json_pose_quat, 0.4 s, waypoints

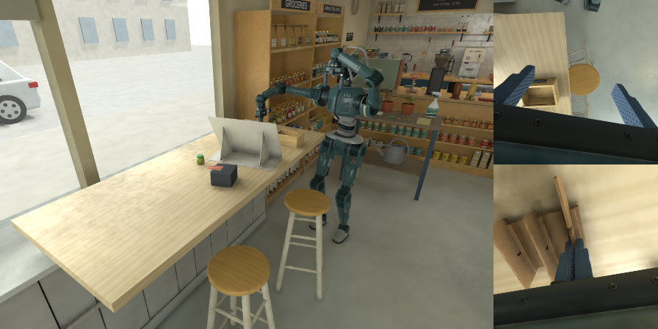R 524 -402 1064, 1 1 -100, 96 29 1, 2. L 285 45 1393, 0 0 -100, 0 100 0, 110. Base. Camera 1977 1142 1739, -58 -69 -43, -76 65 -1
{"right": {"position": [0.524, -0.402, 1.064], "rotation": [0.000, -0.595, -0.804, -0.005], "gripper": 0.002}, "left": {"position": [0.285, 0.045, 1.393], "rotation": [0.000, 0.000, 1.000, 0.000], "gripper": 0.110}, "base": [0.000, 0.000, 0.000]}

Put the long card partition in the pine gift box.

{"right": {"position": [0.524, -0.401, 1.080], "gripper": 0.000}}
